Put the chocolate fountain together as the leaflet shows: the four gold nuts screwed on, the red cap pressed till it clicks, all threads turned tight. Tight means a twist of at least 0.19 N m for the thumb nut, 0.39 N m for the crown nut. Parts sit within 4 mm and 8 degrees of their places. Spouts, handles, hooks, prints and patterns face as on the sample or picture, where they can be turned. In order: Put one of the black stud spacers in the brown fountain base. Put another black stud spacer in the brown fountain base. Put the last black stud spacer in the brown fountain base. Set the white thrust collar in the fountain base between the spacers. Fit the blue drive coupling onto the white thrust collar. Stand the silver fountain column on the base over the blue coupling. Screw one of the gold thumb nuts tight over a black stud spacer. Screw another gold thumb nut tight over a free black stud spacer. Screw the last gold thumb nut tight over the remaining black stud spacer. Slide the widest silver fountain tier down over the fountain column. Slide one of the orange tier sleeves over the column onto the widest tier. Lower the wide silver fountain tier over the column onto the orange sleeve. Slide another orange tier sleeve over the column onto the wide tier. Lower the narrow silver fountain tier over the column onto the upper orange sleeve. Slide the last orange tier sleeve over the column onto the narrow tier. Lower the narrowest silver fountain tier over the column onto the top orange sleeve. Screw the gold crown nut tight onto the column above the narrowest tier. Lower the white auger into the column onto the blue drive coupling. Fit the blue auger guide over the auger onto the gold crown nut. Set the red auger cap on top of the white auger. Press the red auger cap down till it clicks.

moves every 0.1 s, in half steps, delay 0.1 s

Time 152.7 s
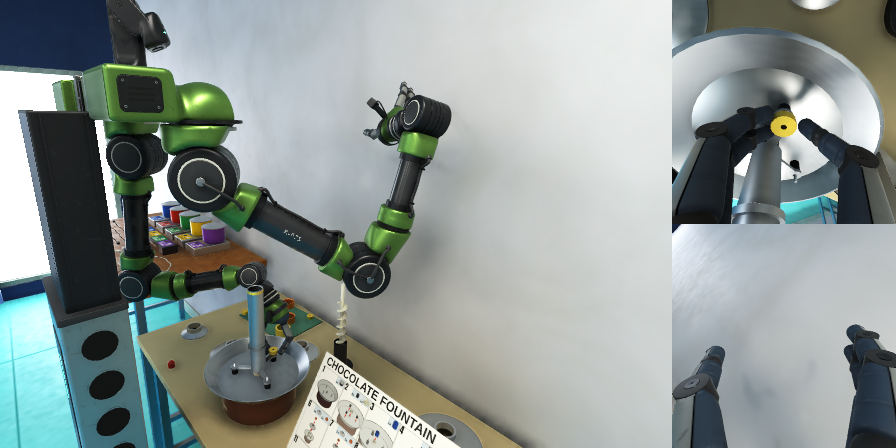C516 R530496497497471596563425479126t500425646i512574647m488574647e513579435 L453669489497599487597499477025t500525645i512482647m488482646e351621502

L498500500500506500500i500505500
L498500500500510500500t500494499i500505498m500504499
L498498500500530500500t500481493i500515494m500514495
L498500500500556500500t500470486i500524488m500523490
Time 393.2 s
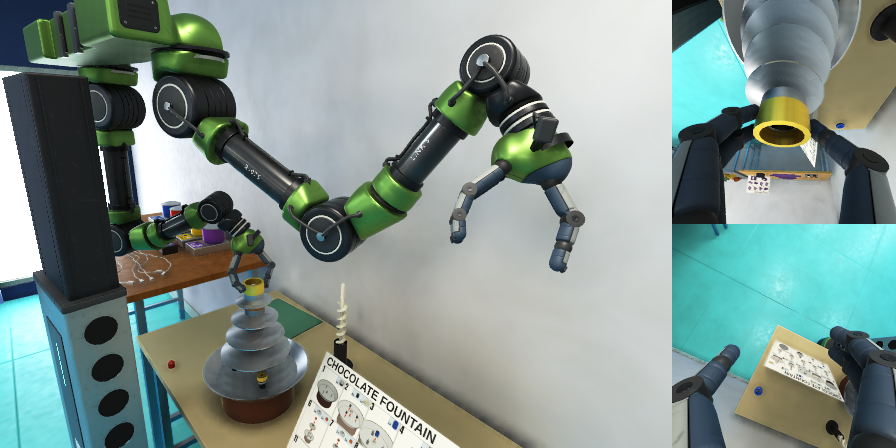C516 R550535351469585458407481531097t500442646i512556647m488556647e498547405 L444610476519588457591501542047t500532644i512467646m488468646e339590514

hold
hold
hold
L496504501501500498500
L496502501501494498500
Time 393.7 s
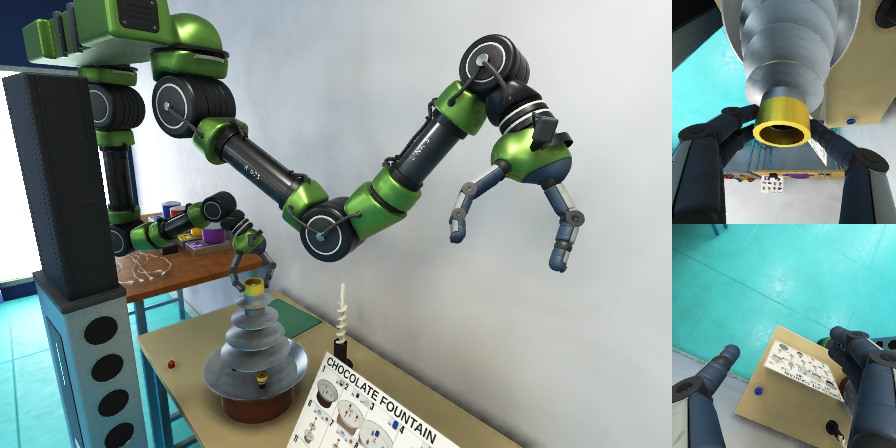C516 R550535350469585458407481531097t500442646i512556647m488556647e498547405 L444610476517588456593500536047t500532644i512467647m488468647e339590514

L494500500503490499500
L494498500503488499500
L496498501501490498500
L496498501
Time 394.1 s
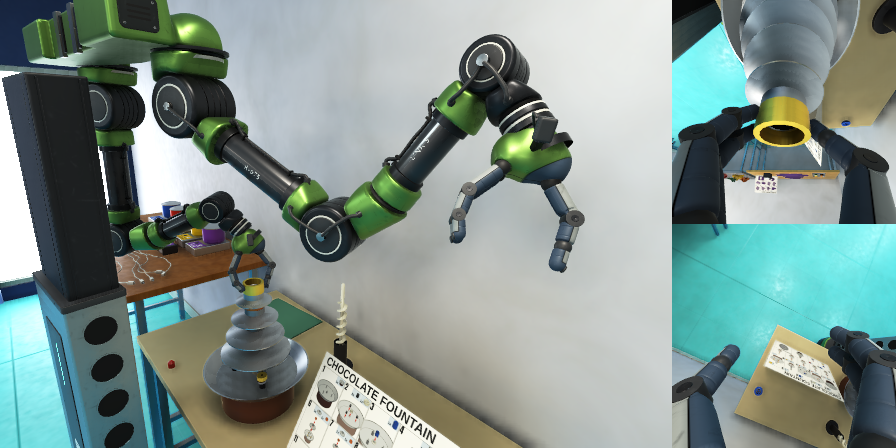C516 R550535350469585458407481531097t500442646i512556647m488556647e498547405 L444610476519588457591500541047t500532644i512467646m488468646e338590514

hold
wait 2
Lt500473492i500523494m500523494
L496500501t500491498i500508499m500508499
Lt500501500i500499500m500499500
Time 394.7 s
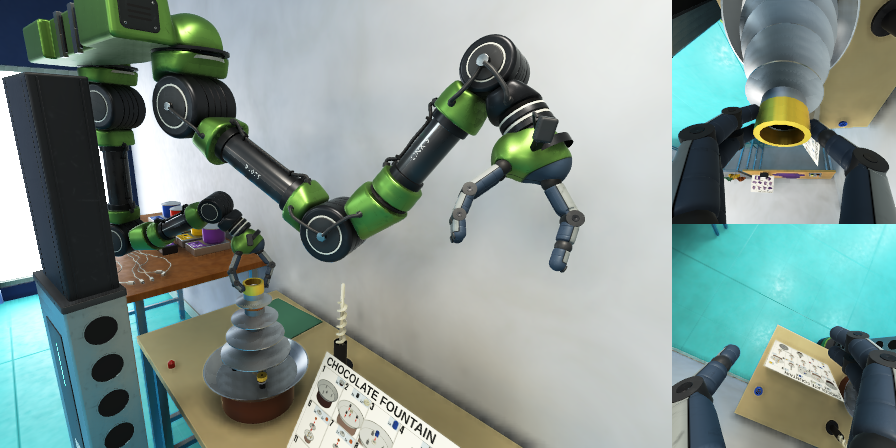C516 R550535351469585458407481531097t500442646i512556647m488556647e498547405 L443610476520588457590500543047t500532645i512467646m488468646e338590514

L496498501t500502500i500498500m500498500
Lt500502500i500497500m500497500
L498494499t500503500i500496500m500496500
L498484499500500500500t500504500i500496500m500495500
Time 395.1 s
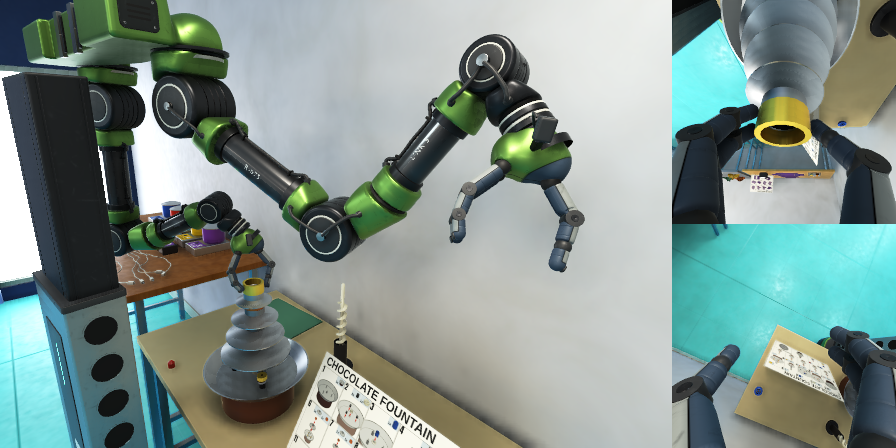C516 R550535351469585458407481531097t500442646i512556647m488556647e498547405 L443610476521588458590500543053t500535645i512465647m488465647e337590514

L496474499t500504501m500497500
L496466499
L496464501
hold
